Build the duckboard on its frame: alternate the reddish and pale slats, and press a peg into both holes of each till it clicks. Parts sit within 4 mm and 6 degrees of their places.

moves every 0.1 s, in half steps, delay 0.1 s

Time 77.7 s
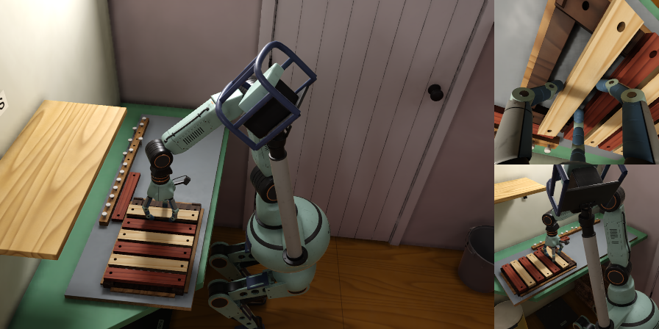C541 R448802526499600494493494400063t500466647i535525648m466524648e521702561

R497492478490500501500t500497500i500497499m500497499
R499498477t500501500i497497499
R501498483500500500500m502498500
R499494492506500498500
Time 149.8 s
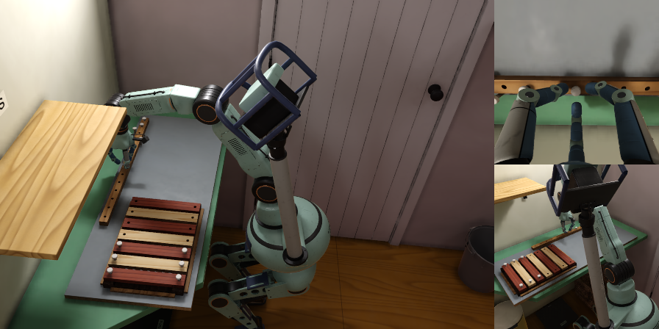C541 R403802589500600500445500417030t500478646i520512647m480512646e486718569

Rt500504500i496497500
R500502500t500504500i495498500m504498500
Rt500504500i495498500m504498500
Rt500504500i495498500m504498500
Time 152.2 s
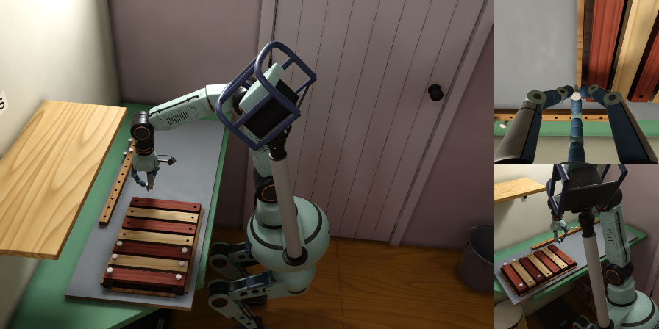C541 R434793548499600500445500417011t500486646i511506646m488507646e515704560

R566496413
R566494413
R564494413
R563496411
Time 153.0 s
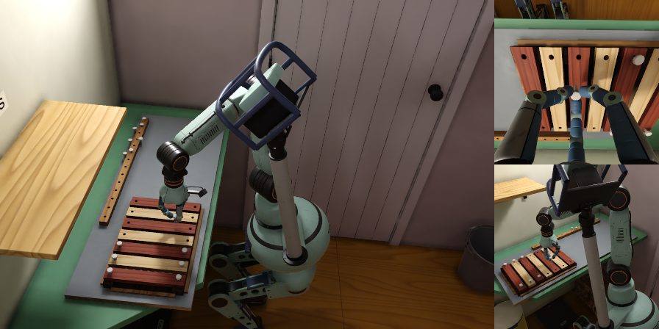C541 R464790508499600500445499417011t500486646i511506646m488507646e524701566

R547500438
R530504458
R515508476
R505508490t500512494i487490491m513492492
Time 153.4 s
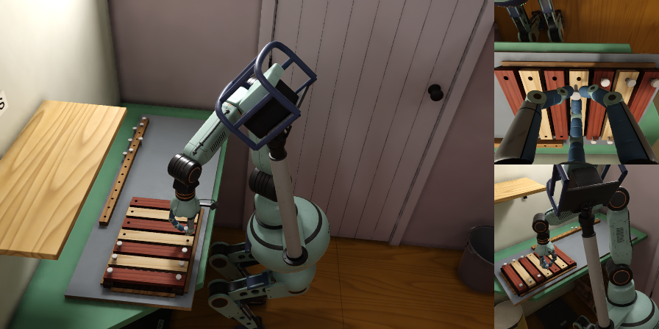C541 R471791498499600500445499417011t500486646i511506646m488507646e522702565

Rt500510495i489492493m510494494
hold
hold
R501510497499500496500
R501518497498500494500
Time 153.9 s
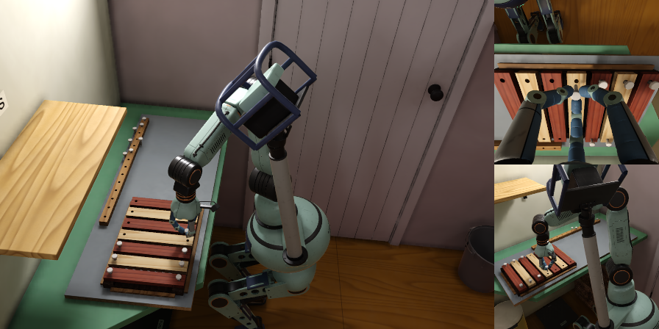C541 R472792497500600499445499417011t500486646i511506647m488507646e521702564

R500522500
R500522500
R500522500
R500520500
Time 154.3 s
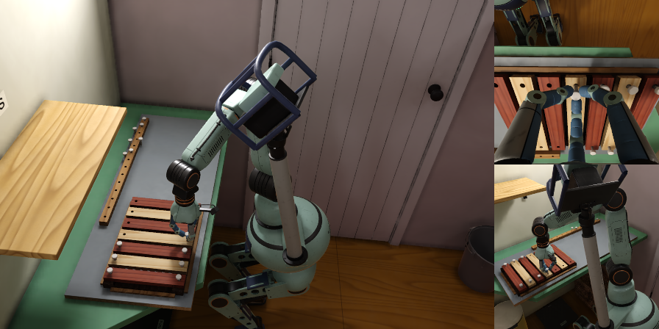C541 R472797497502600499445500417011t500486646i511506647m488507646e520702562

R500520500
R500518500t500511495i488491492m511493494
R500512500t500510496i489491493m510493495
R500506500t500511495i487490492m512492494
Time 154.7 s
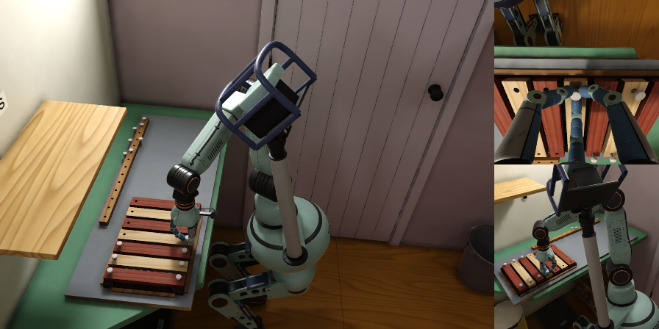C541 R472800497502600499445500417011t500486646i511506646m488507646e519702561

Rt500513493i486490490m513491492
Rt500515492i484489489m515491490
Rt500511495i488492493m511493494
R500502500t500504498i496497498m504498498
Rt500499500i501500500m499501500
R500500500t500496500i503501500m497501500
R500494500t500495500i504502500m496502500
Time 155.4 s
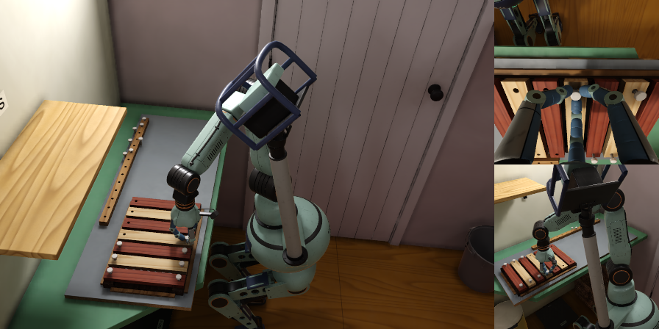C541 R472800497502600499445500417014t500484646i512507647m487507646e519702561

R500486500t500488500i511507500m490506500
R499476503t500491500i510506500
R490472514t500495500i507504500m494504501
R477472533500496500500
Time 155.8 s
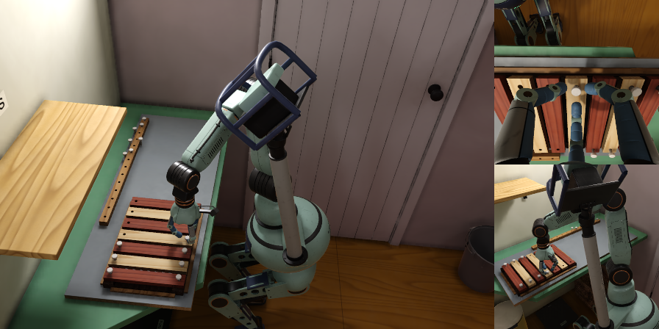C541 R471797498502600498445500417034t500474646i521512646m479512646e520702562

R460482558500490500500
R448494577500484500500
R442498587501480502500
R441500589501478502500
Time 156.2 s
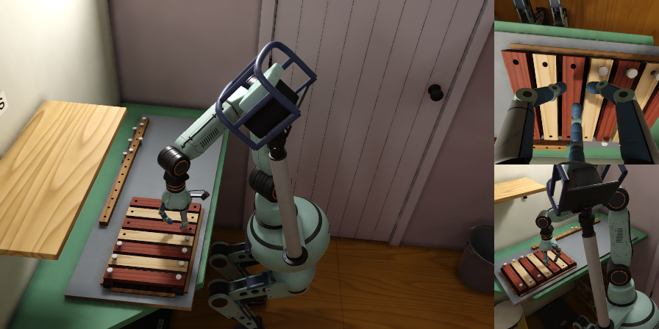C541 R462794511502600498452499412036t500474646i523513646m477513647e524702565

R441502587503480501500
R439504588503480501500
R439504588503478501500
R439504590501478502500
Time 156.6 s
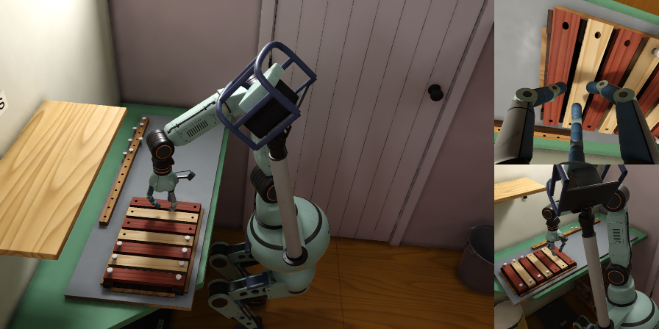C541 R449794531502600499467500406036t500474646i523513646m477513647e524701563

R442506587501480502500
R442504585503480503500
R440504585503480503500
R441504587501480502500
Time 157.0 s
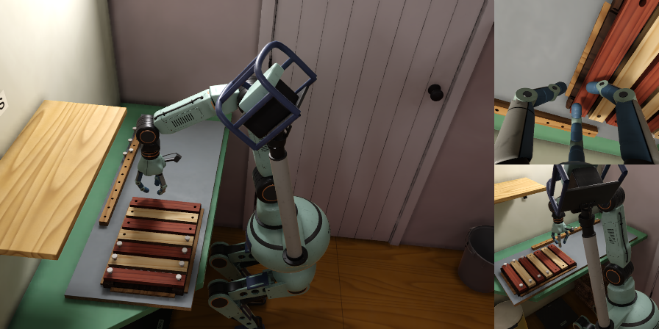C541 R436795550501600499482500402036t500474646i523513646m477513647e518703561

R441504587501480502500
R441506587503480501500
R441506587503480501500
R441506587501478502500
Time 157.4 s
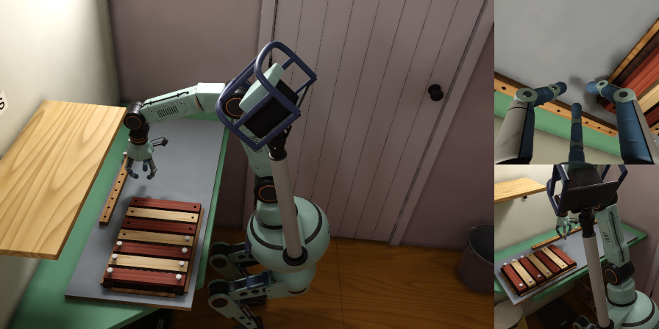C541 R424795569501600500497500400036t500474646i523513646m477513647e507706562

R441504587501478502500
R442504587503480503500
R442504587503480503500
R444506584501482502500
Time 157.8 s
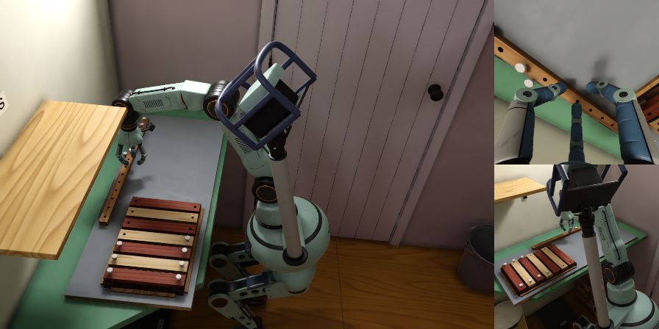C541 R411796588500600500513500401036t500474646i523513646m477513647e495712567

R451508573501490502500
R459508560
R473508539
R485510520
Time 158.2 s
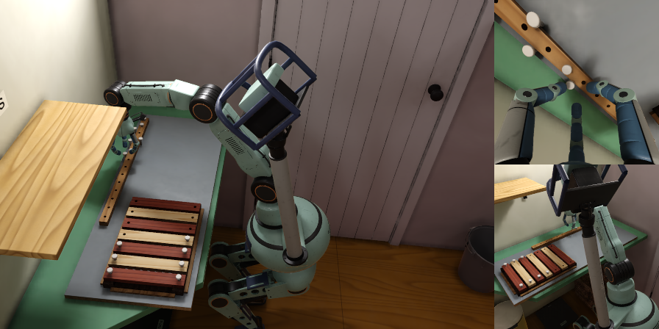C541 R400798604500600500519500402036t500474646i523513646m477513647e482722575

R494506508
R498504501
hold
hold
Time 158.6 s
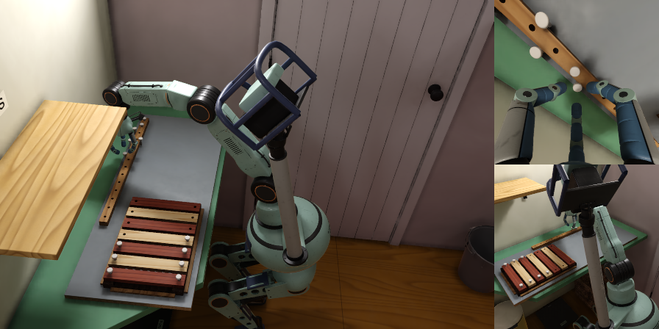C541 R399799605499600500519501402036t500474646i523513646m477513647e481723576

hold
R502512499499498498500t500505500i496498500m505497500
R503526501
R501526502i496498500m505497500
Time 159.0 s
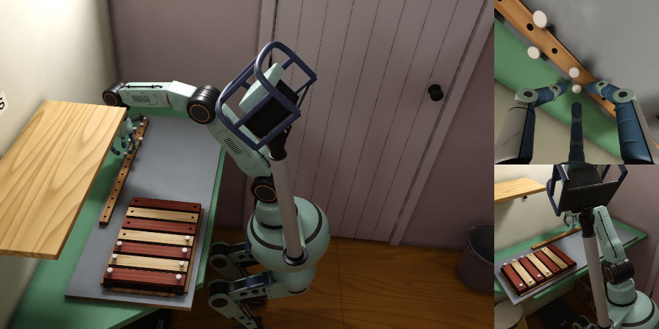C541 R400801605500600500520500402032t500476646i521512647m479512647e481723576

R500516500t500505500i496498500m505497500
R501508497i496498500m505497500
Rt500505500i496498500m505497500
Rt500505500i496498500m505497499
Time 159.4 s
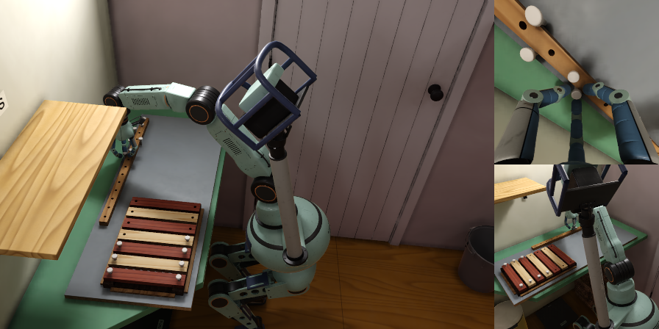C541 R400804605500600500520500402019t500482646i516509647m486508647e480724576

Rt500505500i496498500m505497499
Rt500505500i496498500m505497500
Rt500499500i498499500m501500500
Rt500505497i493496496m507496496
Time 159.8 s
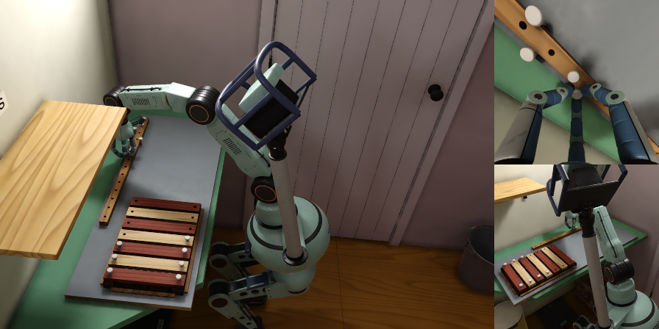C541 R400804605500600500520500402013t500486647i514508647m488507648e480724576

Rt500511494i487492492m514492491
Rt500515492i482490489m518490488
Rt500510495i489493493m512493492
R500494500t500509496m512493493
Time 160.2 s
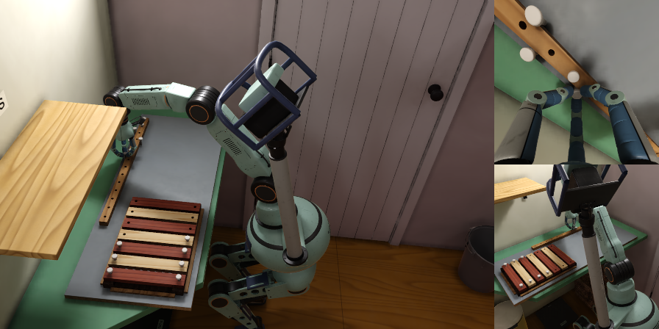C541 R400804605500600500520500402011t500487646i512507646m489506646e480724576

R500486500
R501474502
R500464500
R504464486500502500500
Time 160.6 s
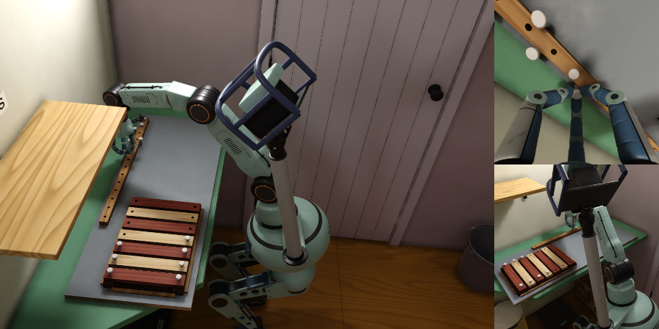C541 R400800605500600500520500402011t500486646i513507646m489506646e481723576

R512472460500506500500
R521480432500512500500
R528488413500518500500
R531492403500522500500
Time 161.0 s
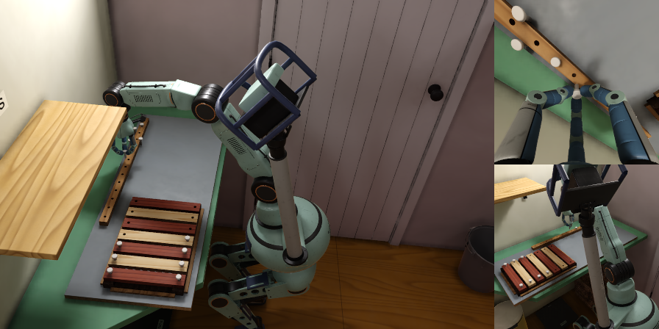C541 R403794594500600500513500401011t500486646i513507646m489506646e485719572

R530496401500524500500t500510495i488493494
R530496401499524498500
R530496401499524498500t500512494i487492492m514492491
R530496401497526499500t500513494i485491491m516491490
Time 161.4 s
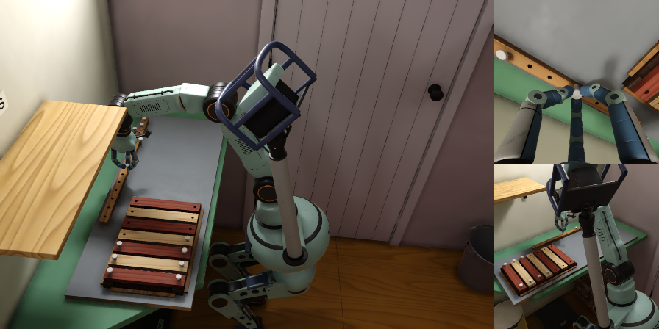C541 R410793573500600501496501400011t500486646i513507646m489506646e494713564

R531494403498526501500t500511494i486492492m514492491
R531494403500524500500t500513494i485491491m516491490
R530496401499524498500t500513493i484490490
R529496404497524499500m517491489
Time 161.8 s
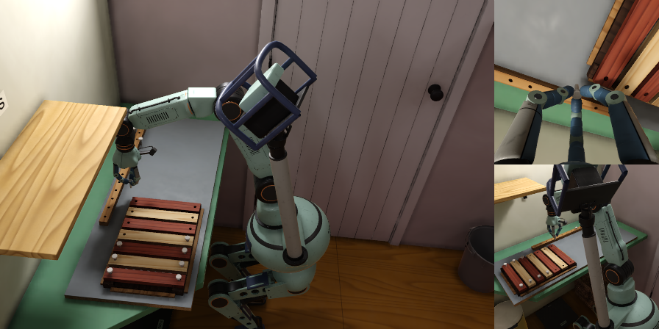C541 R417792548500600501474501403011t500487646i513507646m489506646e502709558

R529496404498524501500
R527494403498524501500
R520494401497524499500
R506496399499524498500
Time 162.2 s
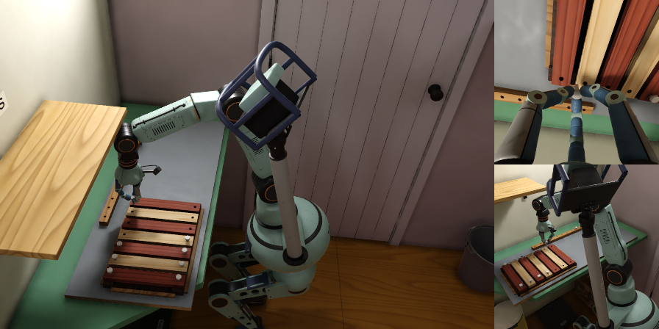C541 R423791529499600500459500409010t500487646i513507646m490506646e504708556

R494496399500524500500
R486498408498520501500
R482500422498512501500
R485504444
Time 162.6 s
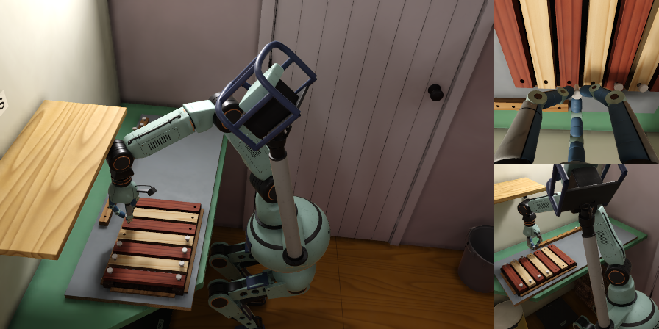C541 R421790508499600501445500416010t500487646i513507646m490506646e498711549

R491508467t500511495i487491492m514492492
R495506485t500509496i489493494m511493494
R496504495
hold
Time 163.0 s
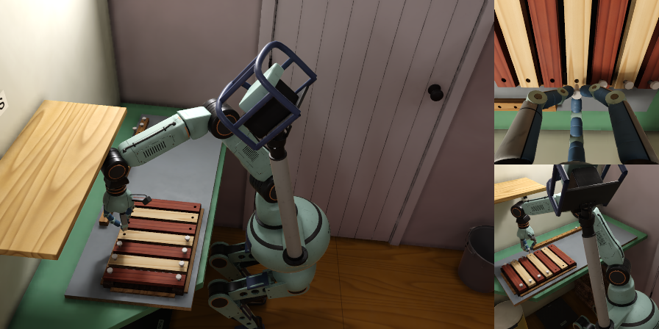C541 R419792501499600500445500417011t500486646i513507646m489506646e494714545

R501502502m512494493
hold
R500500500
hold
R500504500499500496500
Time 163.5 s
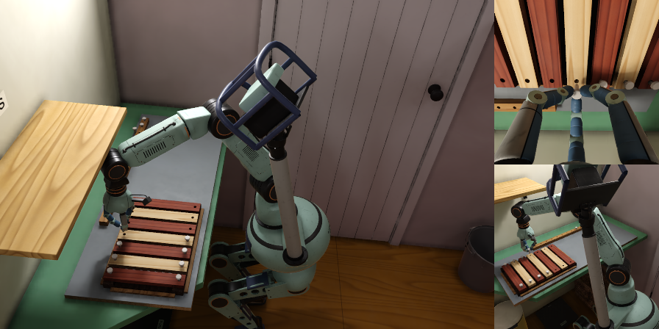C541 R419792501499600500445500417011t500486646i513507646m489506646e494714545

R498512501499500492500
R498520501501500491500
R500522500
R500522500
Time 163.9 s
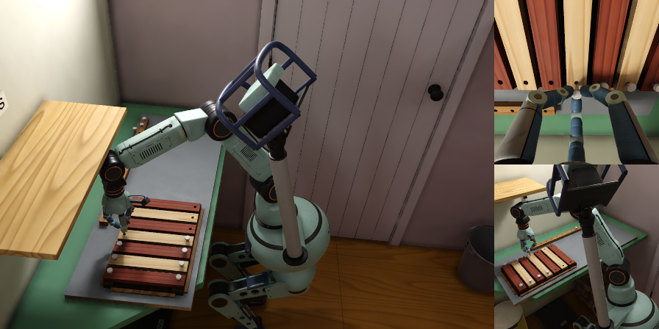C541 R419794501504600500445502417011t500486646i513507646m489506646e491716544

R500520500
R500520500
R500518500
R500514500t500511494i488492493m513492492
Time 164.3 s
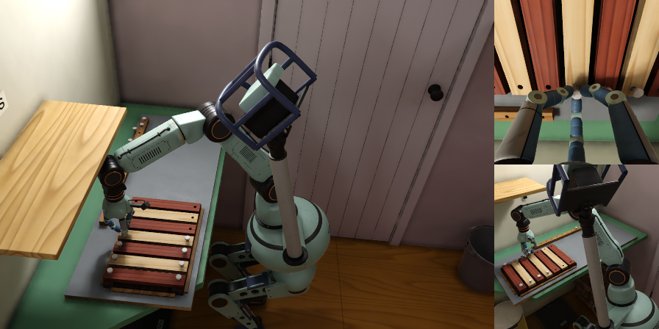C541 R419799501504600500445502417011t500486646i513507646m489506646e490717544

R499508498t500510495i489493494m512493493
Rt500511495i488492493m513493492
Rt500512494i486491492m515492491
Rt500513493i484490490m517491489
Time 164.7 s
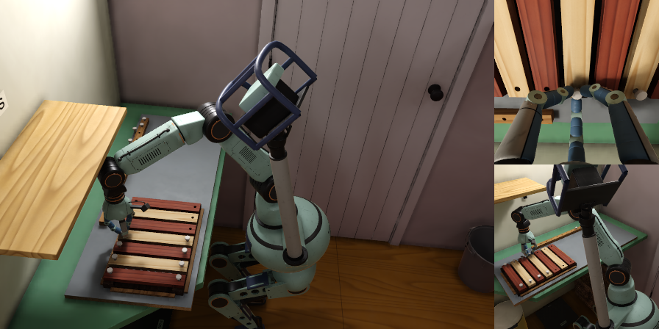C541 R419800501504600500445502417011t500487646i513507646m489506646e490717543

R500504500t500507497i492495496m509495496
R500502500t500499500i500500501m500500501
R500500500t500498500i502501500m498501500
R500498500t500496500i503502500m496502500
R500492500t500490500i509505499m490506499
R500482500t500489500i510506500m489507500
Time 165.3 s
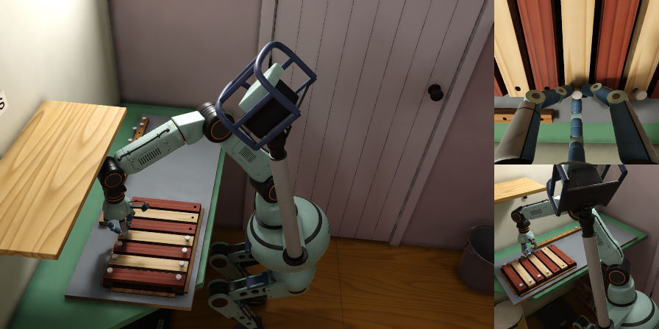C541 R419799501504600500445502417020t500482646i516510646m485508646e490717543

R501474510t500492500i506504500m492505500
R501470529t500497500
R503476558
R504488587501500502500
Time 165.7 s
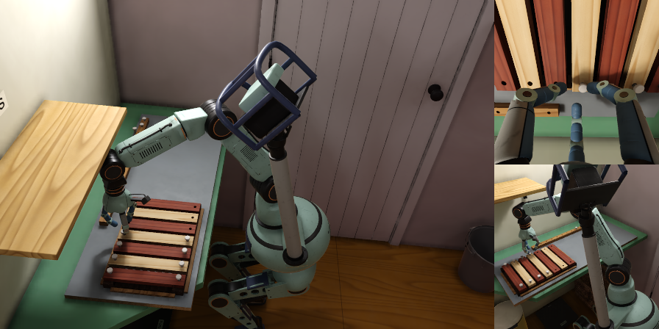C541 R419794506504600500445502417036t500474646i523513646m478513646e492716545

R506496606
R505502610
R504504608
R503504611501500502500
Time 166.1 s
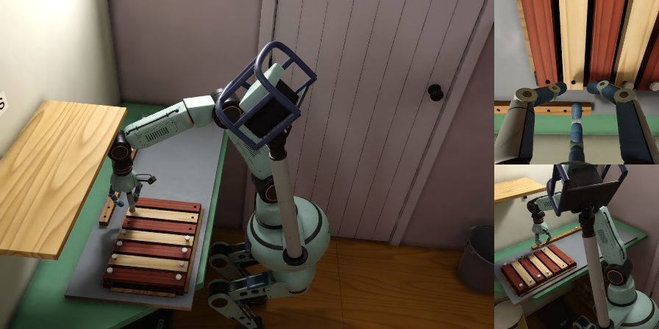C541 R420794528503600500445502417036t500474646i523514646m477513646e498711553

R503502611
R500502608
R492504608
R485506606503500501500
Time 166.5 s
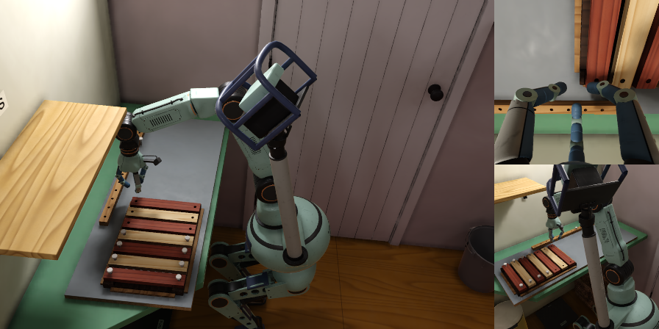C541 R421794553502600500445501417036t500474646i523514646m477513646e503708559

R479506606
R472504604501500502500
R467504604
R467504604
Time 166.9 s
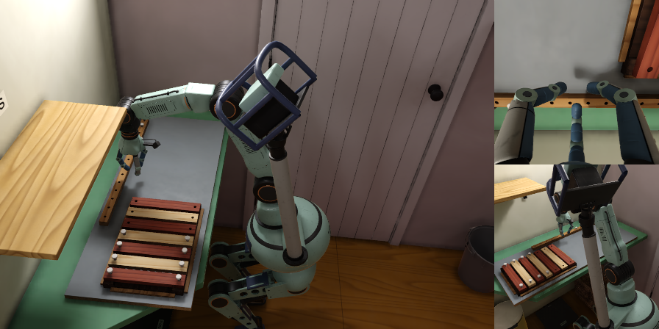C541 R415795576501600499445500417036t500474646i523514646m477513646e499710563

R467506604503500503500
R468506606
R468506595
R472508581501502502500
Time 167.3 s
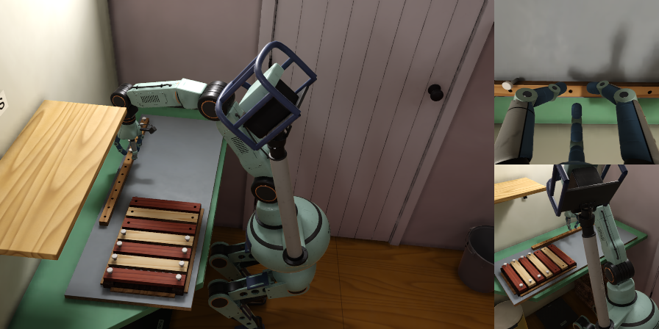C541 R408796599500600500445500417036t500474646i523514646m477513646e490715571

R482510559
R489510535
R495508516
R497504505
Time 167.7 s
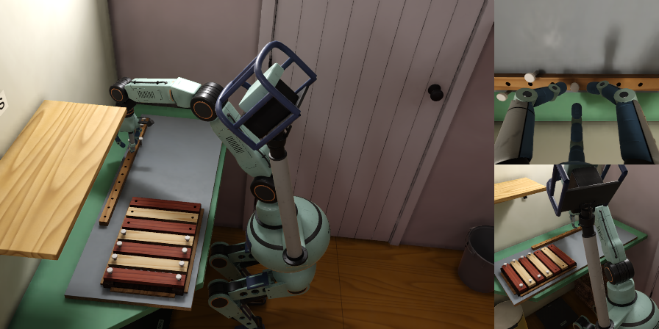C541 R405799610500600500444500417036t500474646i523514646m477513646e484721577

hold
R500502500
hold
hold
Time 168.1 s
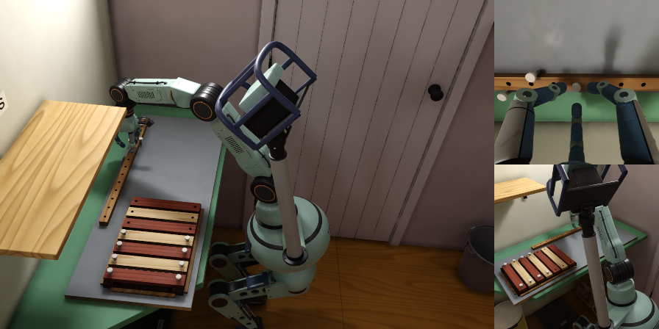C541 R405799611500600500444500417036t500474646i523514646m477513646e484721577

hold
R502512499500498500500t500504500i496498500m504498500
R502526499
R502526499t500504500i496497500m504498500
R500516500t500504500i496497500m504497500
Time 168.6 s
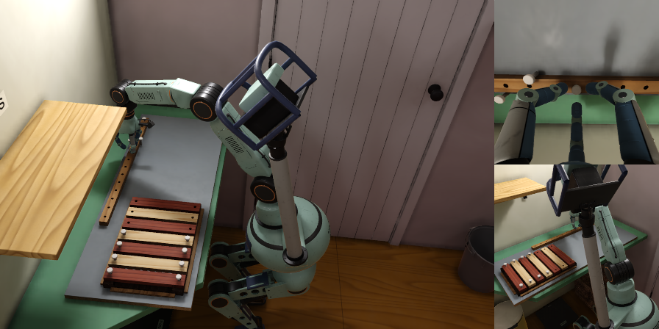C541 R405802611500600500445500417031t500477646i520512646m480512646e484721577

R500508500t500504500i496497500m504497500
Rt500504500i496498500m504497500
Rt500504500i496498500m504498500
Rt500504500i496498500m504498500
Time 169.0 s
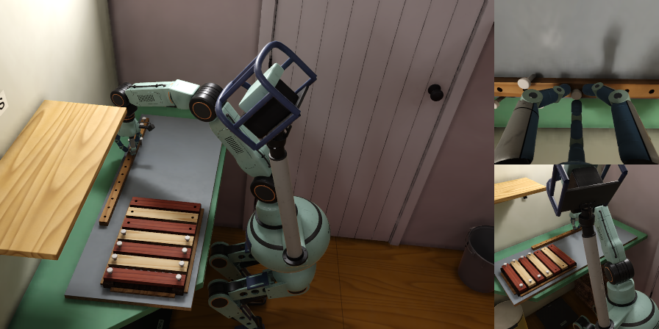C541 R405804611500600500445500417021t500481646i516509646m484509647e483722577

Rt500504500i496498500m504498500
Rt500504500i496497500m504497500
Rt500501500i499499499m501499499
Rt500505497i492495495m508496495
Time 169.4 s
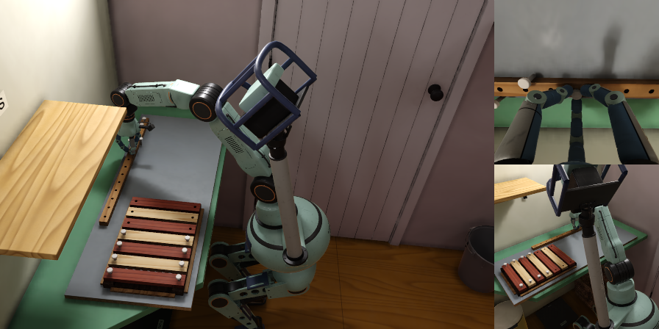C541 R405804611500600500445500417014t500485647i513508647m487507647e483722577

R500498500t500510494i486492491m514492491
R500490500t500514492i483490489m517490489
R500480500t500513493m516491490
R500470500t500512494
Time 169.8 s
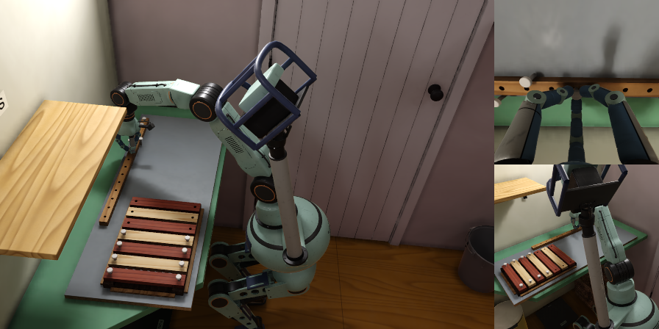C541 R405803611500600500445500417011t500486645i512507646m489506646e483721577

R503462495
R517468475
R532476451
R547486432
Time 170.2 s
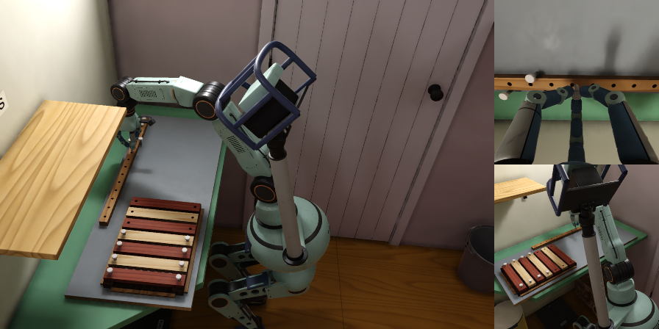C541 R408795606499600501445500417011t500486645i512507646m489506646e489717574

R555492418
R558494413
R558494413
R558496415
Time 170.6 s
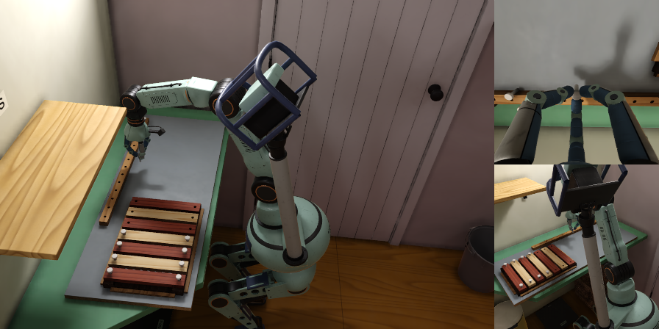C541 R419794589499600501445500417011t500486645i512507646m489506646e499710567

R559496413
R558494413
R558494415
R559496413
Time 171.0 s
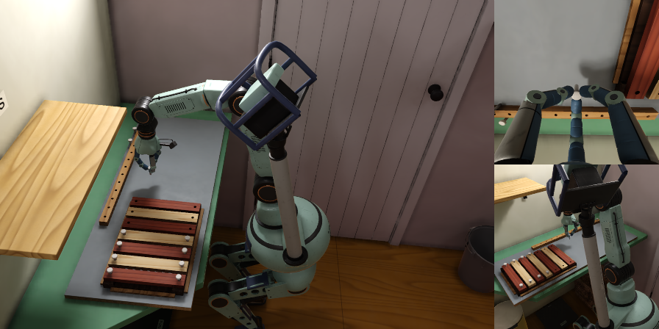C541 R432793570499600501445500417011t500486645i512507646m489506646e513704562

R559496413
R558496413
R558496413
R558494413
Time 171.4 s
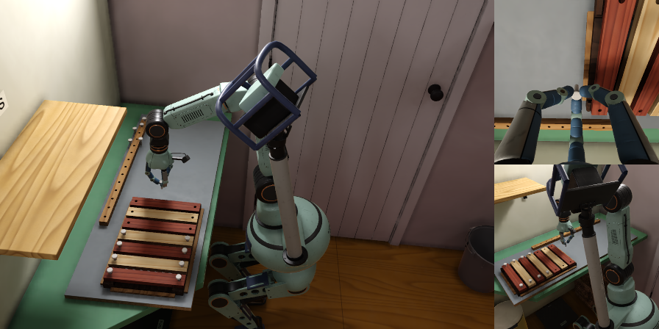C541 R447792549499600501445500417011t500486645i512507646m489506646e529701562

R556494416
R558496413
R559496411
R558494413
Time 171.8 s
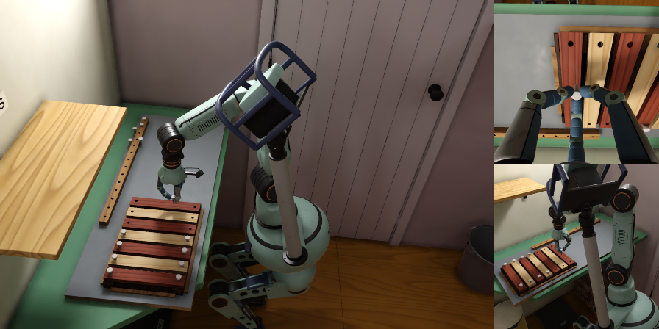C541 R459791530499600501445500417011t500486645i512507646m489506646e533700568

R558496413
R549498425
R540502438
R526506458
